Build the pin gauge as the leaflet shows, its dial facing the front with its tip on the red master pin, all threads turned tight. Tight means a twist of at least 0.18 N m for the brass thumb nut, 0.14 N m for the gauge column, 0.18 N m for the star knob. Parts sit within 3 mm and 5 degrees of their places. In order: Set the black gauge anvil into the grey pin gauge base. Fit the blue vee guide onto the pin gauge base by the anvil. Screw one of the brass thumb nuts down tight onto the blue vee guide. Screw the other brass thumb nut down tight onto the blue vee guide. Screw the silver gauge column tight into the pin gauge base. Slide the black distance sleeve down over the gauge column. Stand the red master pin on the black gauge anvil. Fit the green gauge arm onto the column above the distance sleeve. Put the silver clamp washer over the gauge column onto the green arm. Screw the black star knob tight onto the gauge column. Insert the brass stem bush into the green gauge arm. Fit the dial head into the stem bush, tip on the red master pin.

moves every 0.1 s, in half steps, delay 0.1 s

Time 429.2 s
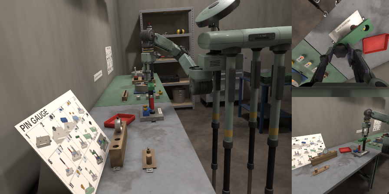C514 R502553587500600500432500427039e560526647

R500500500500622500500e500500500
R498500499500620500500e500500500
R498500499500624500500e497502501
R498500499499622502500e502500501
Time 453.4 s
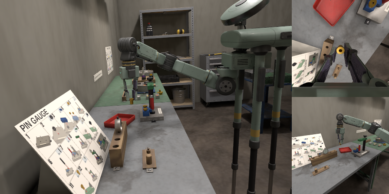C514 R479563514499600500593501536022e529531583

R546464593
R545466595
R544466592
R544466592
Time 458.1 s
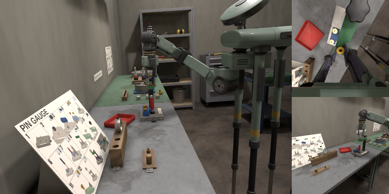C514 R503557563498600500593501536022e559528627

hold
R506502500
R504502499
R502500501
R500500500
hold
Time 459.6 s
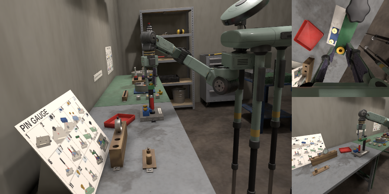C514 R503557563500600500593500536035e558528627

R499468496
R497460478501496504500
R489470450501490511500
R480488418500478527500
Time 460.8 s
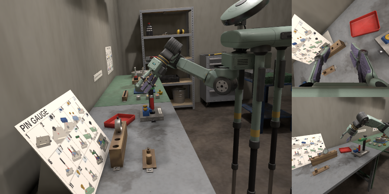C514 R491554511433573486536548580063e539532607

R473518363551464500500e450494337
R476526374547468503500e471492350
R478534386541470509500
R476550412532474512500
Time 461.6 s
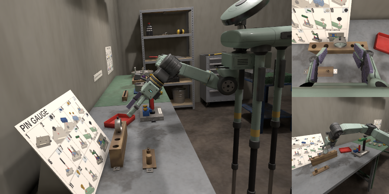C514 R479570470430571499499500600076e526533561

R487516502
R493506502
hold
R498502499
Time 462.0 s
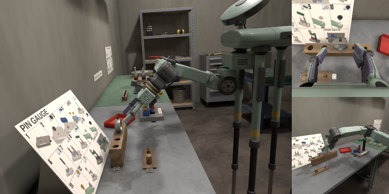C514 R475575470429571498498500600076e525535561

hold
hold
hold
R491508501
R479518500
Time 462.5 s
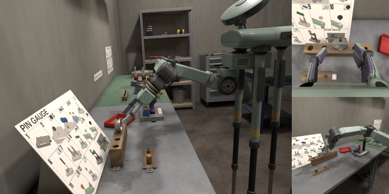C514 R475575470429571498497500600076e525536561

R473526500
R471530499
R473528500
R475526500
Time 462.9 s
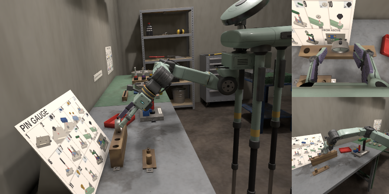C514 R470580470429571498498500600076e524539561

R479522500
R484516499
hold
R498502499
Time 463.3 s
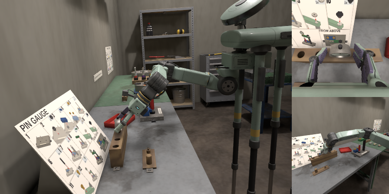C514 R465585470429571498498500600076e523542560

R500500500500500500469
hold
hold
hold
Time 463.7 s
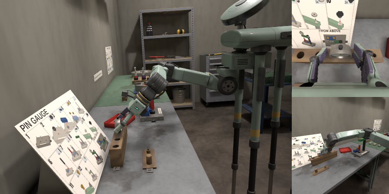C514 R465585470429571498498500600072e523542560

hold
hold
hold
hold
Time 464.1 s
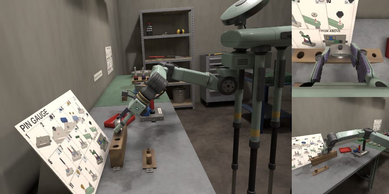C514 R465585470429571498498500600055e523542560

hold
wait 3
R497500501
hold
hold
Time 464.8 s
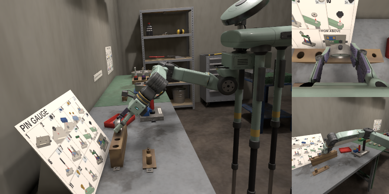C514 R465585470429571498497500600055e523542560

hold
R500476500
R499450502
R499428502
R500422500
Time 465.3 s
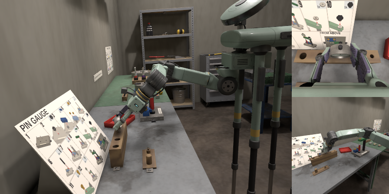C514 R465580470429571498497500600055e524540560

R500418500e511474493
R504424506e503492497
R513432532e503492524
R523442558
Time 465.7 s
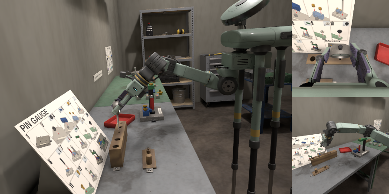C514 R465563470429571498497500600055e526535559

R532452582
R538458597
R539466601
R539468601
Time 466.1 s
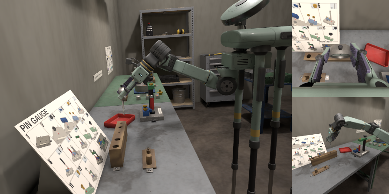C514 R471553486429570498497500600055e528531575

R541468602
R542466602
R542466604498502499500e535504591
R541468602
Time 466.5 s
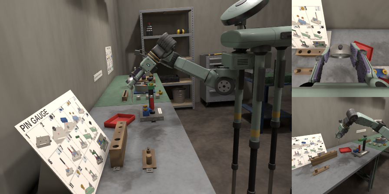C514 R480545508429570498497500600055e535528595

R540468603
R540466603e557498584
R540466603e562500581
R541466602e560510574
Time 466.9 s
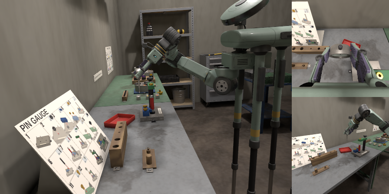C514 R489538529429570498498501600055e544530613

R541468602e556520569
R541468602e561520566
R538472597e568514562
R533482585e574506556
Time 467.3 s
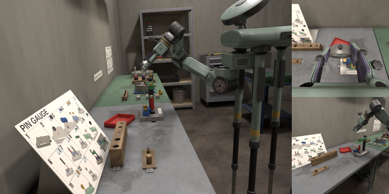C514 R497531551429570498498501600055e557533629

R522502556e566500543
R512520529e544504527
R503522509
R501512503
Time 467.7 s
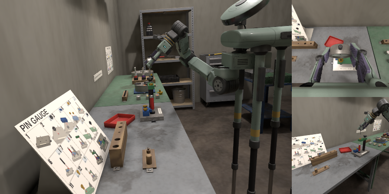C514 R503531563429570498498501600055e570534638

hold
R500500500
R500500500
hold
hold
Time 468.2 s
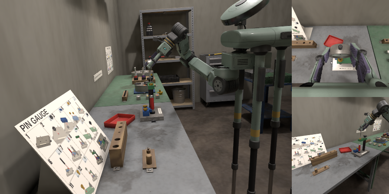C514 R503532564429570498498501600055e571535639

R502510501
R503520499501502503500
R503526499
R500528500
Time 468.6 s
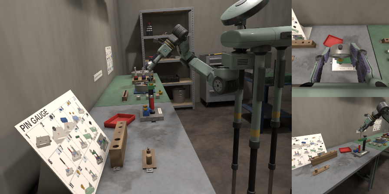C514 R503535563428570499499500600055e571536639

R500534500
R500538500
R500536500
R500534500
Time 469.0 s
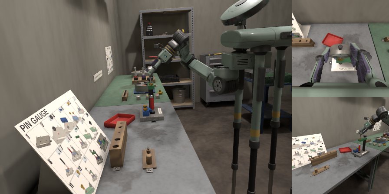C514 R503543563428570499499500600055e572540641

R502536501
R502536501
R500532500
R500522500
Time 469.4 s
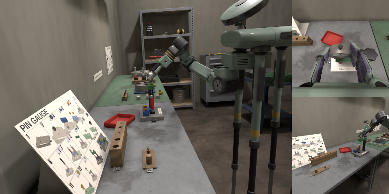C514 R503550563428570499499501600055e572544643

R500512500
hold
hold
R500502500501500498513
R500500500501500498517
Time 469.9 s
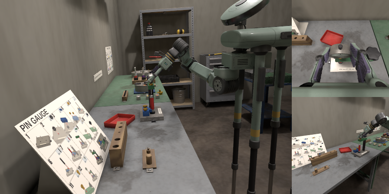C514 R503552563428569499499500600055e572545643

hold
hold
hold
R502498501
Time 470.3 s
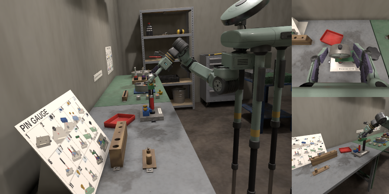C514 R503552563428570499499500600072e572545643

R513490500
R523480499500500500540
R534470500500500500540
R539464502500500500540
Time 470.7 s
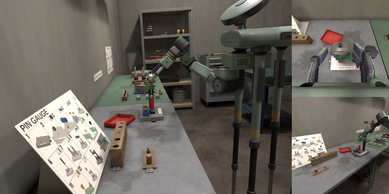C514 R505550563428570499499500600072e573544643

R542466501500500500540
R544468502500500500538e528474503
R550468502e545464504
R552468500e541466503
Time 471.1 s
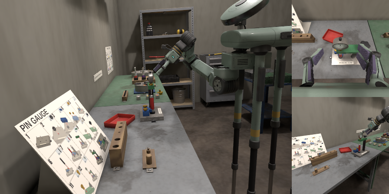C514 R514543564428570499499500600099e578539644

R544474500
R532482500
R516492501
R506496502
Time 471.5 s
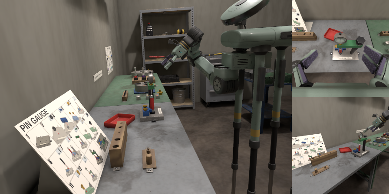C514 R524537564428569499499500600120e584534644

hold
hold
hold
hold
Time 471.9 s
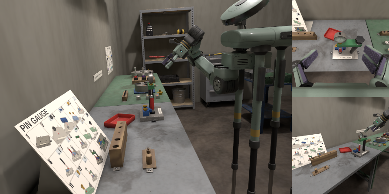C514 R524537564428570499499500600120e584534644

hold
hold
hold
hold
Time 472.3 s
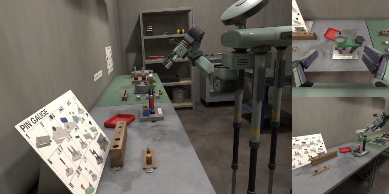C514 R524537564428570499499500600120e584534644

hold
hold
hold
hold
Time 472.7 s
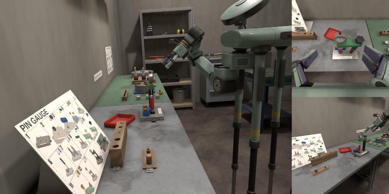C514 R524537564428570499499500600120e584534644

done
